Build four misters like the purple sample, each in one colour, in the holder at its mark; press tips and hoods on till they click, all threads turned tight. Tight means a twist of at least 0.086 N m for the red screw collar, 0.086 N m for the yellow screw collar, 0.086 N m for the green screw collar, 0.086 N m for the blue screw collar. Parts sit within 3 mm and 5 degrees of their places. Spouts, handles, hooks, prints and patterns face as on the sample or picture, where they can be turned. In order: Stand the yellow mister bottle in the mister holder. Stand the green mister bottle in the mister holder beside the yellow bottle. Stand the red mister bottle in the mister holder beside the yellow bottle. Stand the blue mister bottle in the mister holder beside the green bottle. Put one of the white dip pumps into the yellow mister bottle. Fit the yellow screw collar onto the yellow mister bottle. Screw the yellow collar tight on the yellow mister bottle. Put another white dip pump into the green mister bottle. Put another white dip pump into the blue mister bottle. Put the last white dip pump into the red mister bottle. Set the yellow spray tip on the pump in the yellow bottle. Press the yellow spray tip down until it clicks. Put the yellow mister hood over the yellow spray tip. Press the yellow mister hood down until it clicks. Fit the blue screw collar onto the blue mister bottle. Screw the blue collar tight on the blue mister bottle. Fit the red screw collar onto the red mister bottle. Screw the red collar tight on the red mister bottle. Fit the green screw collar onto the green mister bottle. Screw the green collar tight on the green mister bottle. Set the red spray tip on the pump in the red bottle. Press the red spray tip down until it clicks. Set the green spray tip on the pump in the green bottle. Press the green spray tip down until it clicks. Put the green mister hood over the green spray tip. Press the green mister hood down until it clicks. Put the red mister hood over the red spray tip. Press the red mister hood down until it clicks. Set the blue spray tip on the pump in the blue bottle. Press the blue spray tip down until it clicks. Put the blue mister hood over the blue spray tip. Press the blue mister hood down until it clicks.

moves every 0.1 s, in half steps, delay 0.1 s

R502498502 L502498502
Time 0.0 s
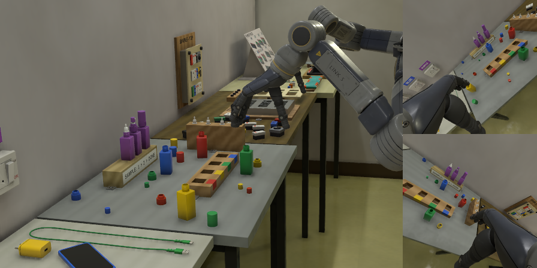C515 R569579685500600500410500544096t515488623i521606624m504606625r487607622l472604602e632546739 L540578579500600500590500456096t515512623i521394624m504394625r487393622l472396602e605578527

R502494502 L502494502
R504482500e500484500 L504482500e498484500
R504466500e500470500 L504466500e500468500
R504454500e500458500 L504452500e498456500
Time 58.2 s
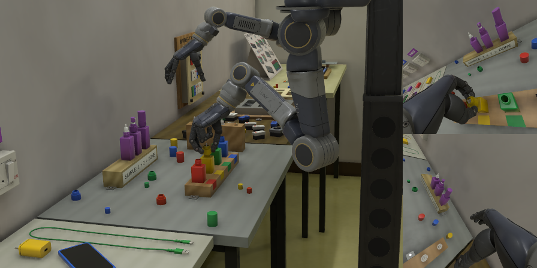C515 R491578741500600500402500481096t515488623i521606624m504606625r487607622l472604602e587546775 L507613647500600499600500504018t515470624i524437625m506436625r490458556l478458551e578603597

L501502496500592500500
L501502496500600500500
L499502496500602500500
L499502496500604500500
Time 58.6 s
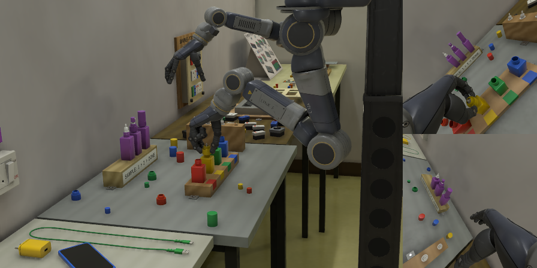C515 R491578741500600500402500481096t515488623i521606624m504606625r487607622l472604602e587546775 L507613647500600499576499435018t515470624i524437625m506436625r490457556l478458551e582602599

L499500498502608499500
L499500498502610499500
L499502498500608500500
L499500498500586500500
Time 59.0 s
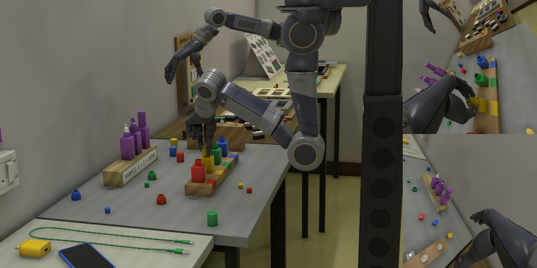C515 R491578741500600500402500481096t515488623i521606624m504606625r487607622l472604602e587546775 L507613647499600500516500401018t515470624i524437625m506436625r490457556l478458551e568603603

L501500497500558500500
L501500497500540500500e457494491
L500500500500534500500e457492470
L499500498500532500500e456488460
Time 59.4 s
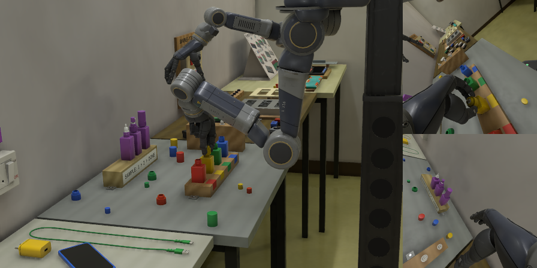C515 R491578741500600500402500481096t515488623i521606624m504606625r487607622l472604602e587546775 L506613647499600500468499405018t515470624i524437625m506436625r490457556l478458551e555602604

L501500497499532498500e456486460
L501500497499538498500e449482458
L500500500500560500500e424466447
L502502499500580500500e401446441
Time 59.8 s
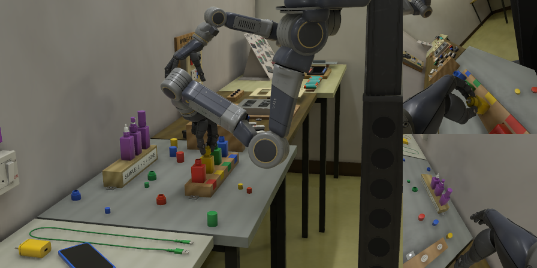C515 R491578741500600500402500481096t515488623i521606624m504606625r487607622l472604602e587546775 L506613647500600499444499417018t515470624i524437625m506436625r490457556l478458551e545599595

L501502497500592500500e388426452
L502502499500602500500e382410473
L501502502500606500500e386398497
L501500502499608498500e394390517
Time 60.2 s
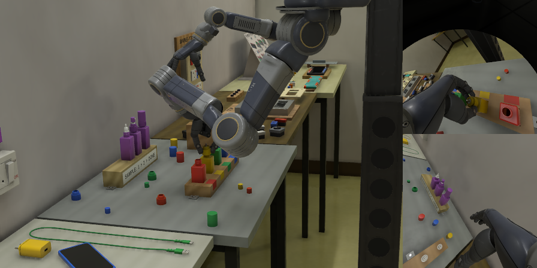C515 R491578741500600500402500481096t515488623i521606624m504606625r487607622l472604602e587546775 L506613646499600499404499471018t515470624i524437625m506436625r490457556l478458551e522584584

L501500502499608498500e404382535
L503500503500608500500e418376551
L503500503502608499500e434374563
L503502501502608499500e452374572
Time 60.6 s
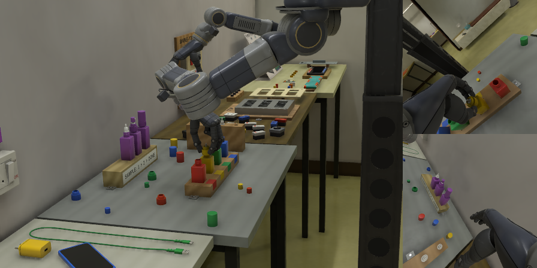C515 R491578741500600500402500481096t515488623i521606624m504606625r487607622l472604602e587546775 L506613647499600499413500550018t515470624i524437625m506436625r490457556l478458551e501559591

L504502501500592500500e471394568
L504500501500568500500e487420557
L502500499499540498500e495452537
L501502497500516500500
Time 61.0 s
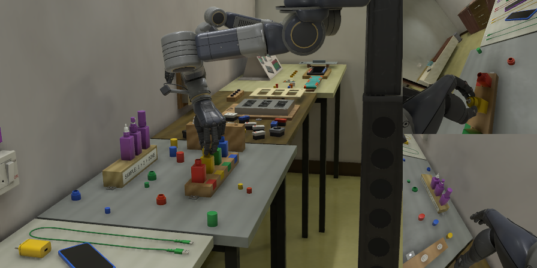C515 R491578741500600500402500481096t515488623i521606624m504606625r487607622l472604602e587546775 L506613647499600500464500593018t515470624i524437625m506436625r490457556l478458551e494535604

hold
hold
L502500499t500493498i500503499m500504498
L502498499500494500500t500498500i500501500m500501500
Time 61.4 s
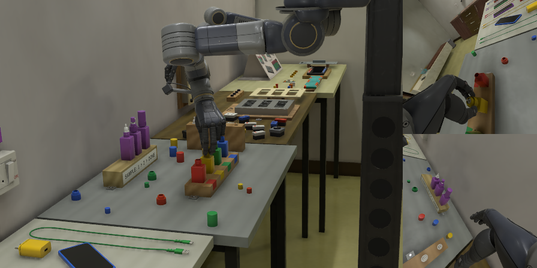C515 R491578741500600500402500481096t515488623i521606624m504606625r487607622l472604602e587546775 L506613647499600500471500596018t515470624i524437625m506436625r490457556l478458551e493533606

L502498499500474500500t500501500i500499500m500499500
L501500497500448500500t500502500i500497500m500498500
L501500497502424499500t500503500i500496500m500497500e502516460
L501500497503408501500t500505500i500495500m500494500r500500501l500500501
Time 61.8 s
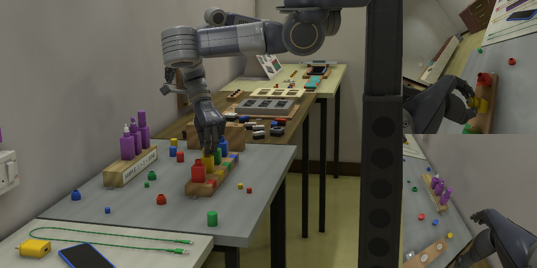C515 R491578741500600500402500481096t515488623i521606624m504606625r487607622l472604602e587546775 L506613647499600499452500588022t514472624i524435625m506435625r490457556l478458551e494535603

L501498497500400500500t500506500i500494500m500494500r500501502l501502503e508522434
L501498497500400500500r500502506l501503504
L501500497502400499500r500501504l500501504e520520418
L503500497502400499500l500500503
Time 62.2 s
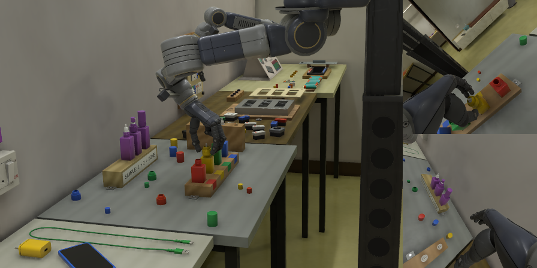C515 R491578741500600500402500481096t515488623i521606624m504606625r487607622l472604602e587546775 L506613647499600499406500533035t514478624i524428625m506428625r490459559l479460554e495539589

L501498497501400502500r500500502l500500503e534512409
L501498497501400502500e540506409
L501500497500400500500r500500502
L502500499502400499500r500500502l501500501e552500418
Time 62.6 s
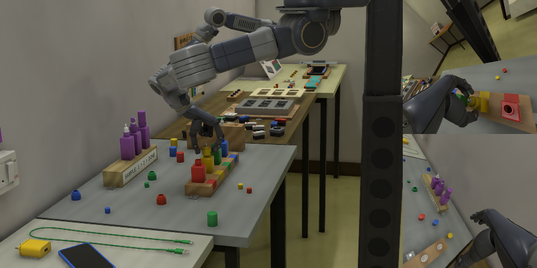C515 R491578741500600500402500481096t515488623i521606624m504606625r487607622l472604602e587546775 L506613647499600499409499458036t514479624i524428625m506428625r490459563l478460558e503542569

L502498499503400501500r500500502l501500501
L501498497501402502500e546476439
L502500499500418500500r500501501e527462460
L503500501502436499500r500501501e507446483
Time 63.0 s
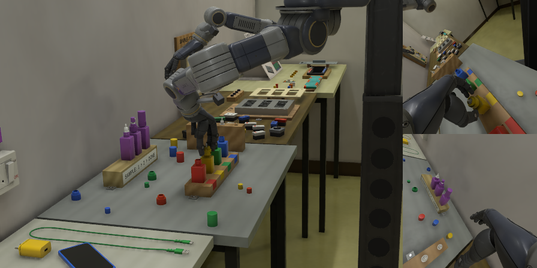C515 R491578741500600500402500481096t515488623i521606624m504606625r487607622l472604602e587546775 L506613647499600499463499407036t514479624i524428625m506428625r490459565l479461559e514539553

L503500501502444499500
Re497502499 L502498499500446500500e506482492
L504498501500446500500e528544474
L503498501502444499500
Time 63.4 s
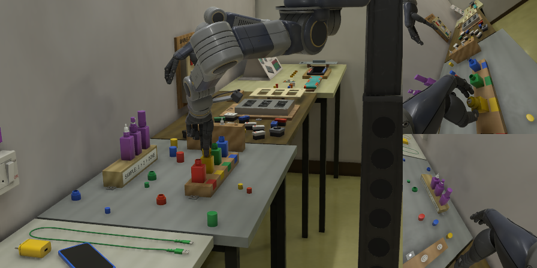C515 R491578741500600500402500481096t515488623i521606624m504606625r487607622l472604602e587547775 L507613647500600499512499401036t514479624i524428625m506428625r490460566l479461559e517534549

L499500498501442502500
L499500498499430503500
L500500500500412500500
L498498501501402502500
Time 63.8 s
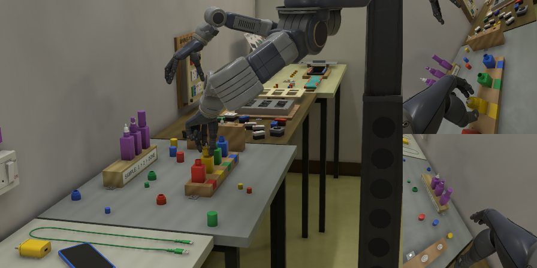C515 R491578741500600500402500481096t515488623i521606624m504606625r487607622l472604602e587547775 L507613647500600500558500418036t514479624i524428625m506428625r490460566l479461559e529560548

L498498501499398503500
L498498501498398501500
L500500500498398501500
L504502499498414501500e514574611
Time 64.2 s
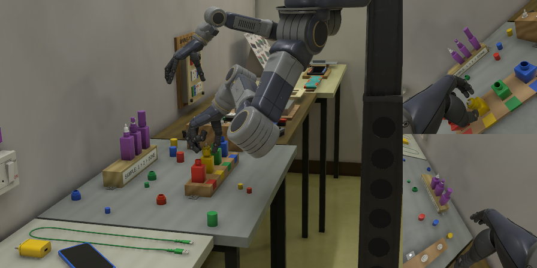C515 R491578741500600500402500481096t515488623i521606624m504606625r487607622l472604602e587547775 L506612647500600501598500482036t514479624i524428625m506428625r490460566l479461559e535587570

L506504498498436501500
L505504496498462501500
L503502497497486499500
L501500497
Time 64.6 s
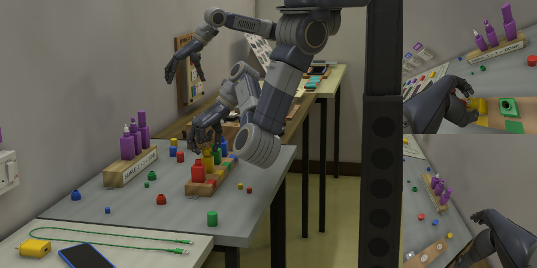C515 R491578741500600500402500481096t515488623i521606624m504606625r487607622l472604602e587547775 L506613647499600500598501522036t514479624i524428625m506428625r490460566l479461559e538593581

hold
hold
L503500497t501498500i500502500m500502500
L505500496t501490500i500510500m500510500
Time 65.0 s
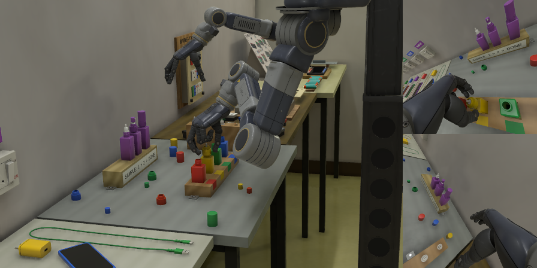C515 R491578741500600500402500481096t515488623i521606624m504606625r487607622l472604602e587547775 L506613647500600499597500523036t514479624i524428625m506428625r490460566l479461559e537593582

L503500497m500509500
Lt500495499i499502499m500502499
Lt500491498i499503499m500504498r500500497l500500498
L501500497500504500500t501488496i499505498m500506497
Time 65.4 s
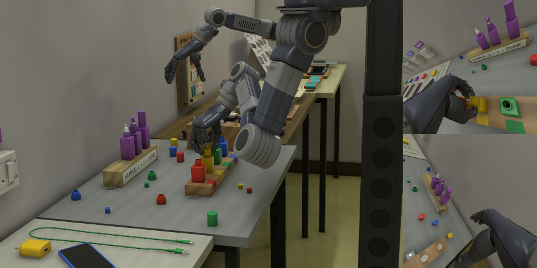C515 R491578741500600500402500481096t515488623i521606624m504606625r487607622l472604602e587547775 L507613647500600499597500523021t515471624i524435625m506434625r490460566l479461559e538593581

L501498497501524502500t501489497i499506499r500500497l501500497
L500498500501550502500m500506498r500500497
L499500498500576500500i499506499l501499498e475434401
L501500497499594498500r500500497l500500498
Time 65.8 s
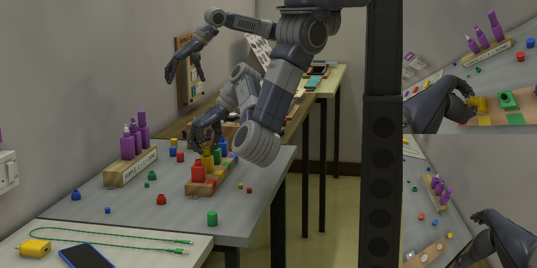C515 R491578741500600500402500481096t515488623i521606624m504606625r487607622l472604602e587547775 L506613647499600500600501496019t516469624i523435625m506436625r490460562l479460556e536590574

L503500497499600498500l500500498
L504500499502602499500r500499497l500500498e477374402
L504500499501600497500
L504500499499596498500r500499498l500499498
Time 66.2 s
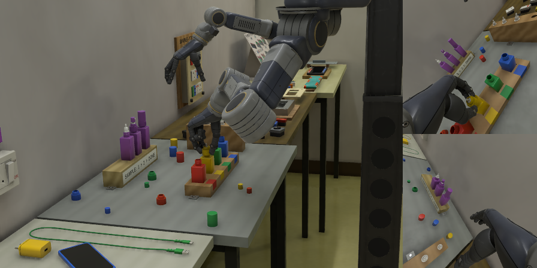C515 R491578741500600500402500481096t515488623i521606624m504606625r487607622l472604602e587547775 L507614646500600499570500429018t516469624i523436625m506436625r490460558l479460553e531567551

L502500499502578499500
L500500500502560499500e445378513
L500500500502552499500t500490497r499499499l500499499
L500500500502548499500
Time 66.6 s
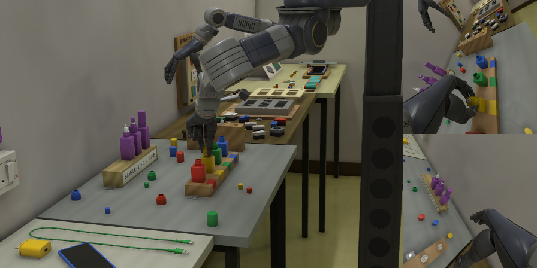C515 R491577741500600500402500481096t515488623i521606624m504606625r487607622l472604602e587547775 L507614646500600499522499402018t516469624i523436625m506436625r490459557l478459552e519538547

L498500501500548500500e482486516
L501500502500552500500r500498499e507560496
L503498501502556499500e510578497
L502498499500562500500
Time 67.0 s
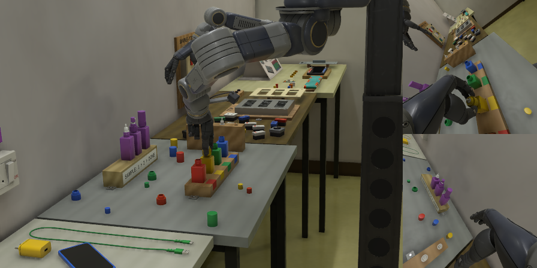C515 R491578741500600500402500481096t515488623i521606624m504606625r487607622l472604602e587547775 L507614646500600500479500402019t515470624i523436625m506436625r490457556l478458551e515537551

L502500499500578500500
L503500501500594500500e456524558
L503500501500600500500
L502500499498602501500e444502587
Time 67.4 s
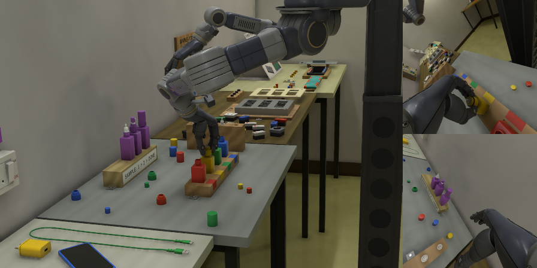C515 R491577741500600500402500481096t515488623i521606624m504606625r487607622l472604602e587547775 L507614646500600500430500429019t515470624i523436625m506436625r490457556l478458551e510542558

L504500499500602500500
L504500499500602500500e455488594
L502500499498600501500
L501500497498600501500e468472596
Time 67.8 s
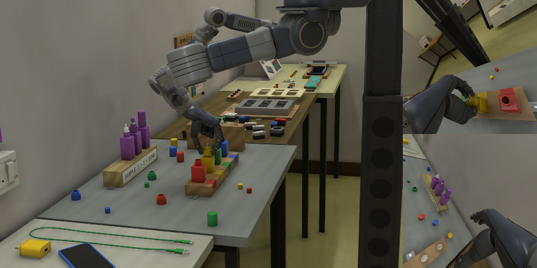C515 R491578741500600500402500481096t515488623i521606624m504606625r487607622l472604602e587547775 L507614647500600500400500498019t515470624i523436625m506436625r490457556l478458551e499542577

L502500499500600500500e476468590
L501500497501602502500
L501500497500602500500e491480570
L501500497498596501500m500504499
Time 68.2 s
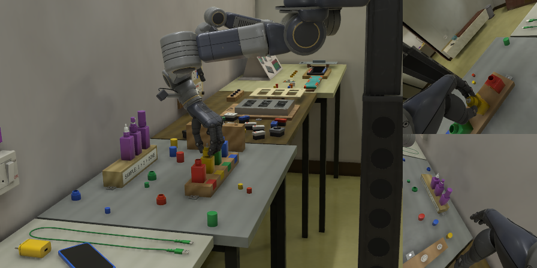C515 R491578741500600500402500481096t515488623i521606624m504606625r487607622l472604602e587547775 L507614647500600500433500575019t515470624i523436625m506436625r490457556l478458551e494535599

L502500499498576501500e498480545
L502500499500552500500
L501500497500528500500
hold
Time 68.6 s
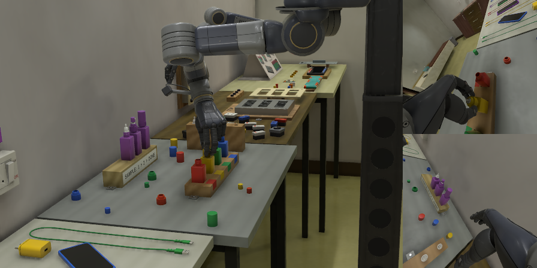C515 R491578741500600500402500481096t515488623i521606624m504606625r487607622l472604602e587547775 L507614647500600500469500595019t515470624i523436625m506436625r490457556l478458551e493533606

hold
Li500505498
L501498497t500495499i500502499m500502499
L501498497500494500500t500501500i499500500m500499500
L501498497500472500500t500502500i499498500m500498500
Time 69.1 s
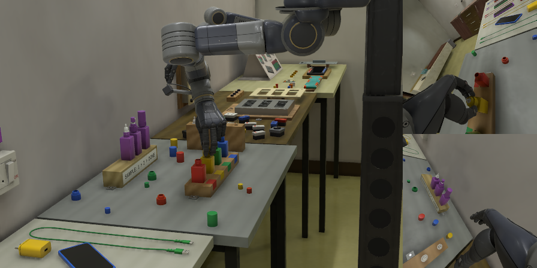C515 R491578741500600500402500481096t515488623i521606624m504606625r487607622l472604602e587547775 L507614647500600499470500595019t515470624i524436625m506435625r490457556l478458551e493532606

L501498497502446499500t500503500i500497500m500497500e500510475
L501498497503422501500t500503500i500496500m500496500
L501500497501404502500t500505500i500494500m500495500r500502502l500501502e505520442
L501500497500396500500t500505500m500496500r500501504l500501503
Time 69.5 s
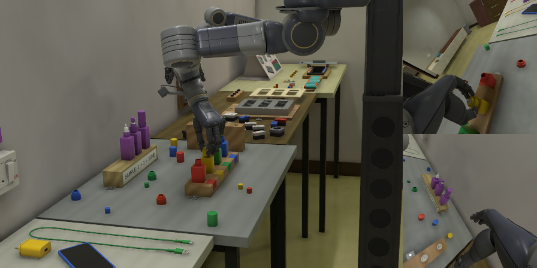C515 R491578741500600500402500481096t515488623i521606624m504606625r487607622l472604602e587547775 L507613647499600500437500578026t515473624i523432625m506432625r490457556l478458551e494535600

L501500497502394499500r500502507l501502506e516520417
L501500497502394499500l500501504
L502498499502396499500r500500504l500500503e528514411
L504498499500396500500r500500502l500500502
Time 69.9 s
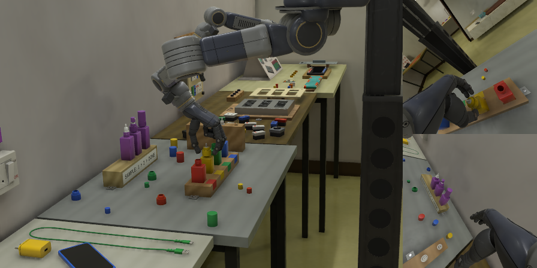C515 R491578741500600500402500481096t515488623i521606624m504606625r487607622l472604602e587547775 L506614646499600500400500509035t515478624i523428625m506428625r490459562l478460556e497539583

L501498497501394502500r500500502e545506406
L501500497501394502500l501500501
L501500497502400499500r500500502l501500501e552494420
L504498499502418499500r500501501
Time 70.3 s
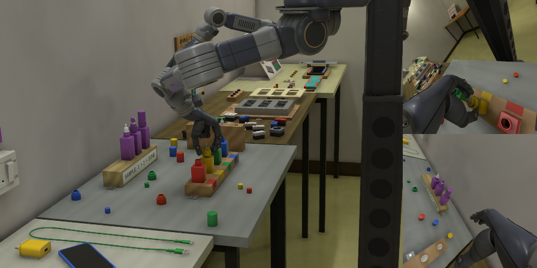C515 R491578741500600500402500481096t515488623i521606624m504606625r487607622l472604602e587547775 L506614646499600499425499434035t515478624i523428625m506428625r490459565l478460558e507541562

L502498499500440500500
L503498501500468500500l500501501
hold
hold
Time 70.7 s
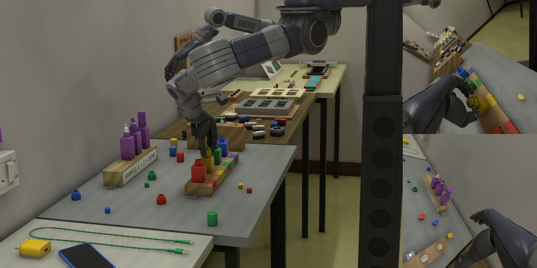C515 R491578741500600500402500481096t515488623i521606624m504606625r487607622l472604602e587547775 L507613646500600500462500407035t515478624i523428625m506428625r490460566l479461559e513538553

hold
hold
L499500498t500493500i500507500m500508500
Lt500489500i500511500m500512500
